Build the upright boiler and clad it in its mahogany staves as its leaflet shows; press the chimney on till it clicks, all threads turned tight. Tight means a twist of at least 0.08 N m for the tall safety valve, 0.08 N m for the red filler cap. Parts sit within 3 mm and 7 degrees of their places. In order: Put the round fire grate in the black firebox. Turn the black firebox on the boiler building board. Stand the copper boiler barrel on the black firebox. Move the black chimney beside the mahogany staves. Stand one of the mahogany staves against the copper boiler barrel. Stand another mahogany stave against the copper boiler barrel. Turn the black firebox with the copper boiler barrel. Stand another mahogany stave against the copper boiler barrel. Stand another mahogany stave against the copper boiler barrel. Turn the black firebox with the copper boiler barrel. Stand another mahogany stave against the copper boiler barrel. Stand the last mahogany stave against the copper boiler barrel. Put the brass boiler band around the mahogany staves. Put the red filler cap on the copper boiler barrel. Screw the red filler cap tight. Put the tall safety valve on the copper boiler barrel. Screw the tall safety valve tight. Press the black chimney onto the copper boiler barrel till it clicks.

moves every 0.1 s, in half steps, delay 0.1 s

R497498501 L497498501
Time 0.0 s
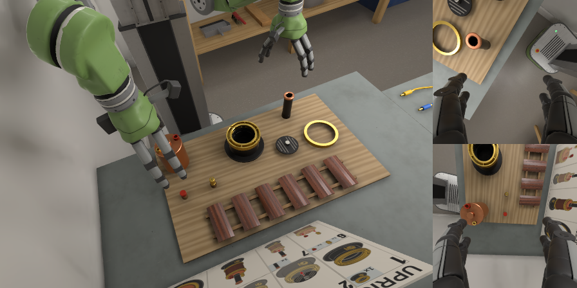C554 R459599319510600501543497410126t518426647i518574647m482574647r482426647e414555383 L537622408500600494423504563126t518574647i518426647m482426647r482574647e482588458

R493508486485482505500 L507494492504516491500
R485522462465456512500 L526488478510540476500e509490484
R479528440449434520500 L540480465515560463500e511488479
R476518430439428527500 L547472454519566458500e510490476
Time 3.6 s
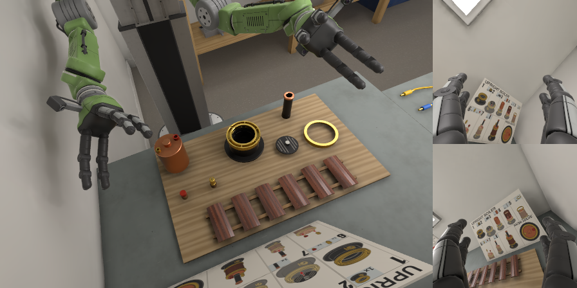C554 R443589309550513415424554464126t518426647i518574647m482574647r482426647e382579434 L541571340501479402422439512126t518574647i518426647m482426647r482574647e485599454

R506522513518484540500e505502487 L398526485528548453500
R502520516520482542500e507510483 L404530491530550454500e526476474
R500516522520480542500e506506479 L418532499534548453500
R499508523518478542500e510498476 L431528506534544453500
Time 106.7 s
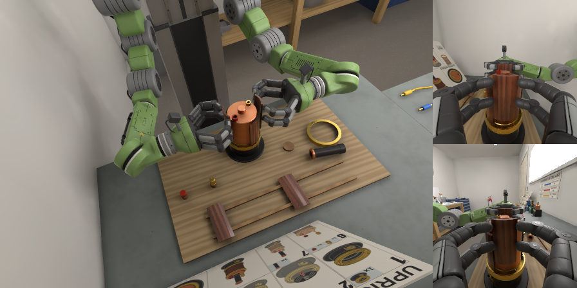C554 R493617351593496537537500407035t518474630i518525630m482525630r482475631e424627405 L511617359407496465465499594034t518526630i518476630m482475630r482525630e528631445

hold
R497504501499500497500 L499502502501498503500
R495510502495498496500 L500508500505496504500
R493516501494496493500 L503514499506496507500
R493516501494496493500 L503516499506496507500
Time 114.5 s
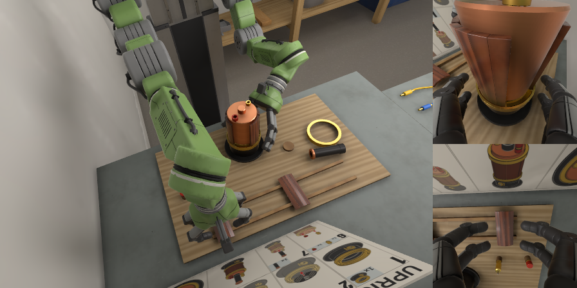C554 R484640293500600501406500465049t518467631i518532631m482532632r482468632e452582363 L503643357444548433423499564125t518570647i518429647m482429647r482571647e513637468

L496502499
hold
L497498501
hold
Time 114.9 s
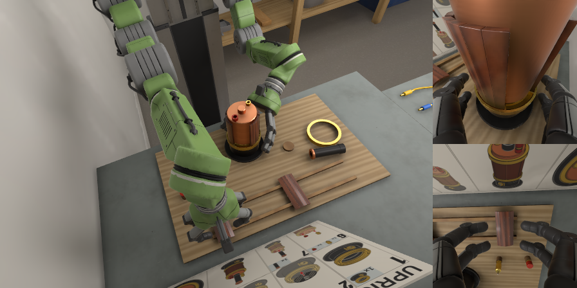C554 R484640293500600501406500465049t518467631i518532631m482532632r482468632e453583363 L503644356445547431422499562125t518570647i518429647m482429647r482571647e513637469

hold
Lt500499500i500501500m500501500r500499500
L499500502t500495500i500504500m500505500r500495500
hold
Li500504500m500504500r500496500
Lt500498500i500504500m500504500r500496500
Lt500498500m500504500r500496500
Li500503500m500504500r500496500
Lt500497500i500503500m500504500r500496500
Li500503500m500504500r500496500
Lt500497500i500503500m500504500r500496500
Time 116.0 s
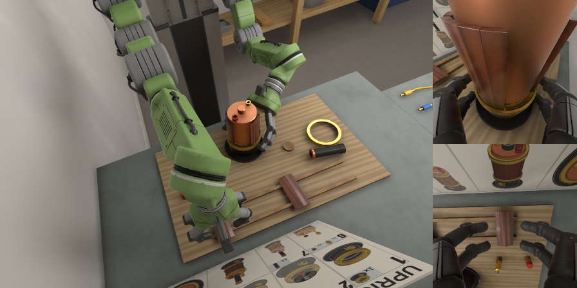C554 R484640293500600501406500465049t518467631i518532631m482532632r482468632e452583363 L503644356445547431422499562107t518562647i518439647m482440647r482560647e513637469

Lt500497500i500503500m500504500r500496500
Lt500497500i500503500m500504500r500496500
Lt500497500i500503500m500504500r500496500
Lt500497500i500503500m500504500r500496500
Lt500497500i500503500m500504500r500496500
Lt500497500i500503500m500504500r500501500
Lt500497500i500504500m500504500r500501500
Lt500501500m500504500
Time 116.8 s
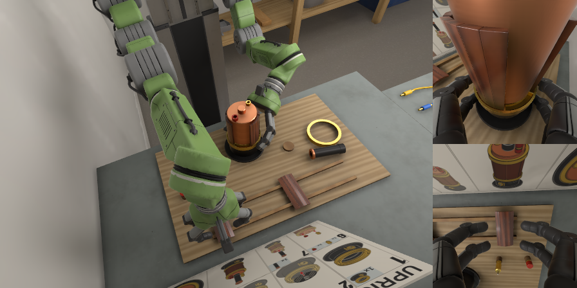C554 R484640293500600501406500465049t518467631i518532631m482532632r482468632e452583363 L502644356445547431422499562094t518555647i518445647m482449647r482554647e513637469

Li500499500m500505500
Lt500497500i500503500m500503500r500496500
Lt500483500i500523500m500522499r500477500
Lt500470498i500541495m500539493r500459495
Lt500464495i500549490m500549487r500450490
hold
Li500549490r500452490
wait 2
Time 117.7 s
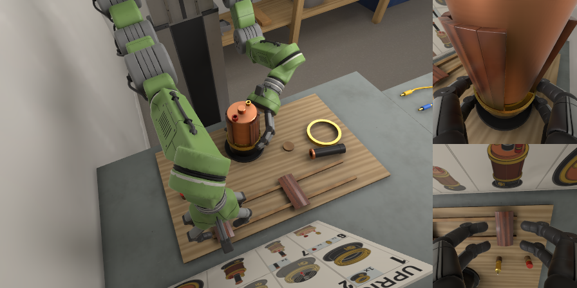C554 R484640293500600501406500465049t518467631i518532631m482532632r482468632e452583363 L502644356445547431422500562089t519552647i518448647m482453647r482551647e513637469

L502498501500506500500
L502498501500512500500
L503498499499524502500
L503498497499536502500
L504498495499548502500
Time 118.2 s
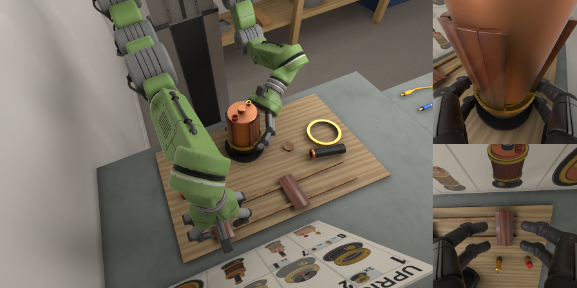C554 R484640293500600501406500465049t518467631i518532631m482532632r482468632e452583363 L502644356441548435426500567089t519552647i518448647m482452647r482551647e514637466

L504498495500556500500
R499500502 L502498494500558500500
L502498494500560500500
L500498494499560502500
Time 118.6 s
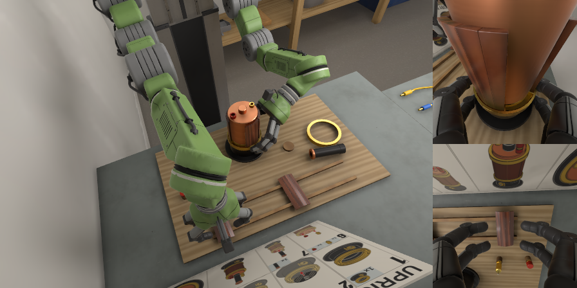C554 R484640293500600501406500465049t518467631i518532631m482532632r482468632e453583363 L503644356421547461456500590089t519552647i518448647m482453647r482551647e523632446

L500498494500558500500
L500498496500554500500
L498498495500548500500
L497498497500536500500
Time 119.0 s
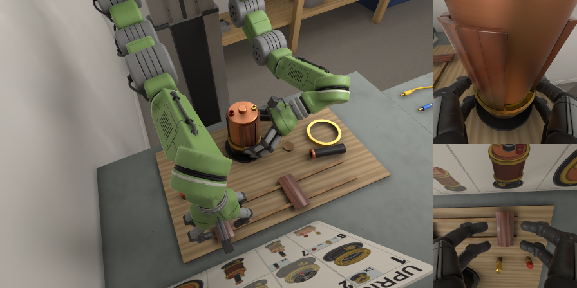C554 R484640293500600501406500465049t518467631i518532631m482532632r482468632e453583363 L503644355412547491490500599089t519552647i518448647m482453647r482551647e529623430

L496498499500524500500
L497498501500514500500
hold
hold
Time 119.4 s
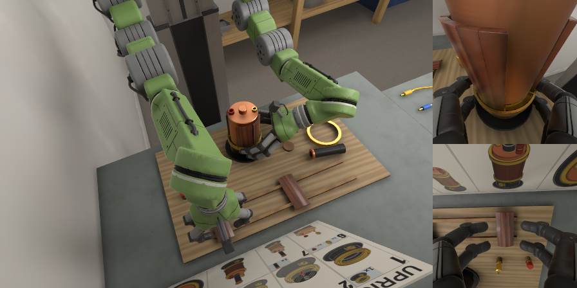C554 R484640293500600501406500465049t518467631i518532631m482532632r482468632e452583363 L503644355412547502502500600089t519552647i518448647m482453647r482551647e530619426

hold
hold
L497498503
L494498504
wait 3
Lt500483500i500526499m500525498r500475499
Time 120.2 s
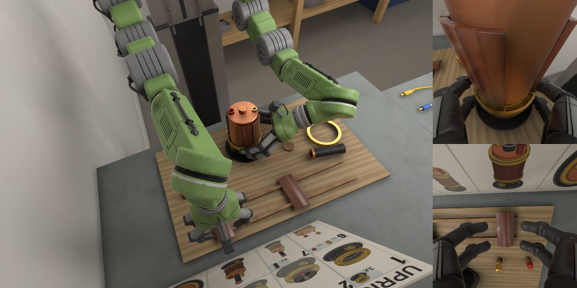C554 R484640293500600501406500465049t518467631i518532631m482532632r482468632e452583363 L503644355412548502502500600089t519552647i518448647m482452647r482551647e530619426

Lt500501500i500500501m500500501r500500501
Li500499500m500499500r500501500
Lt500501500i500499500m500499500r500501500
Lt500502500i500499500m500499500r500502500
Lt500503500i500499500m500499500r500502500
